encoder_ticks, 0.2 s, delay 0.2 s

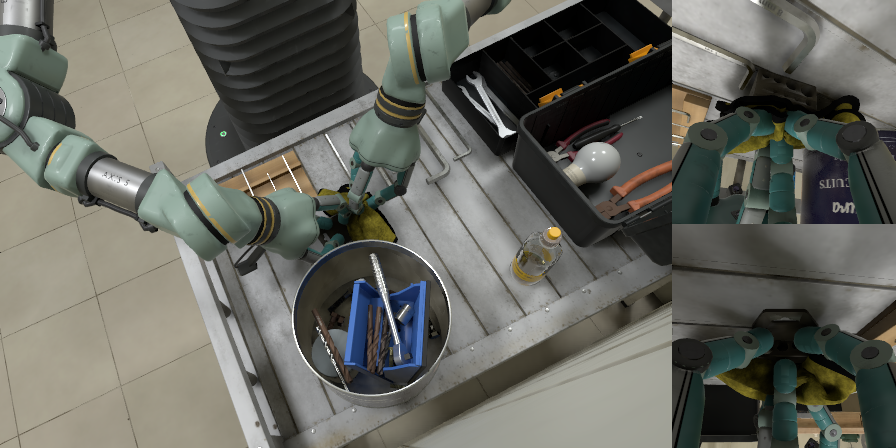R joints 67 31 -75 74 -102 81 34, 561 -87 21, -6 57 -82, -91 31 28, 19, tips 0 -18 146, 15 9 146, -15 10 146. L joints 62 17 -66 88 -140 90 94, 556 -31 43, 16 -43 -89, 53 79 -29, 5, tips 0 7 146, 9 -8 146, -10 -8 147. Torso joints 207. Base. Camera 858 -147 643, -43 9 -90, 44 89 -12
2806,2402,1199,2890,882,2967,2438,19,0,-18,146,15,9,146,-15,10,146,2756,2247,1300,3045,453,3068,3119,5,0,7,146,9,-8,146,-10,-8,147,207,0,0,2048

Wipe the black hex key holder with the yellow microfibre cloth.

2801,2398,1196,2882,881,2966,2435,28,0,-24,149,21,8,148,-16,10,147,2747,2254,1293,3076,442,3074,3142,33,0,-21,127,-23,13,118,23,13,118,207,0,0,2048
